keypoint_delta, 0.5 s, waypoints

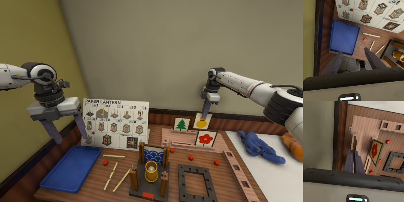R 321 413 537, 0 100 0, -12 0 -99, 4. L -320 347 308, 0 100 0, 96 0 27, 80. Base. Camera 1374, 0 50 87, 100 0 0

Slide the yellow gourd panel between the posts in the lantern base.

R483389487501501495499501504 L500500500 B500500500
